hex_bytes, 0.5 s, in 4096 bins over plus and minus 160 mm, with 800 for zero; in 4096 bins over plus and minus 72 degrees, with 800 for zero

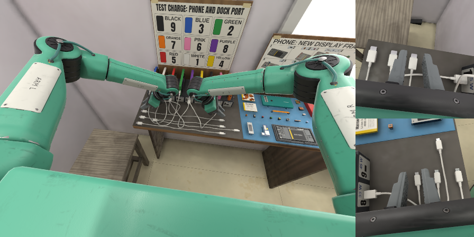R 223 562 446, 69 72 -8, -10 -1 -99, 22. L -177 565 502, -70 71 11, 15 0 99, 25. Base. Camera 630, 0 81 59, 100 0 0

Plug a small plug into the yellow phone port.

72B8018F87E5813823CDB7308098CF8037F47FDC6C800800800
